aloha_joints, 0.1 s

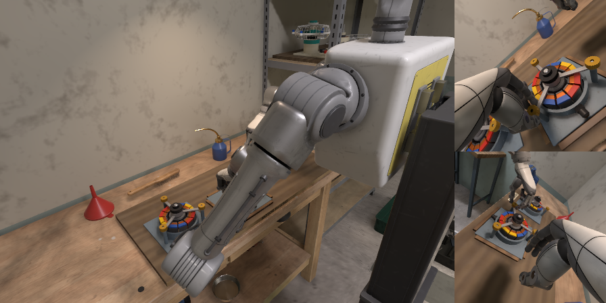R joints 66 61 -90 123 77 -32 -11, 512 -117 171, 0 0 -100, 9 100 0, 40, tips 14 22 134, 25 79 136, 6 79 135, -11 44 71. L joints 13 41 -64 134 -5 -86 67, 417 131 104, 0 1 -100, -99 15 0, 20, tips 15 -31 135, 26 -66 136, 7 -67 136, -11 -44 71. Torso joints 934. Base. Camera -173 654 709, 67 -58 -47, -67 -74 -4
[0.229, 0.709, -1.118, 2.342, -0.096, -1.494, 1.167, 0.19, 0.015, -0.031, 0.135, 0.026, -0.066, 0.136, 0.007, -0.067, 0.136, -0.011, -0.044, 0.071, 1.158, 1.068, -1.565, 2.139, 1.343, -0.559, -0.185, 0.39, 0.014, 0.022, 0.134, 0.025, 0.079, 0.136, 0.006, 0.079, 0.135, -0.011, 0.044, 0.071, 0.934, 0.000, 0.000, 0.000]

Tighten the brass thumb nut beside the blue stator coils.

[0.335, 0.909, -1.176, 2.359, 0.129, -1.125, 0.893, 0.03, 0.017, -0.049, 0.130, 0.024, -0.060, 0.134, 0.006, -0.061, 0.133, -0.011, -0.044, 0.068, 1.159, 1.068, -1.564, 2.138, 1.346, -0.559, -0.188, 0.38, 0.014, 0.022, 0.134, 0.025, 0.079, 0.136, 0.007, 0.079, 0.135, -0.011, 0.044, 0.071, 0.933, 0.000, 0.000, 0.000]
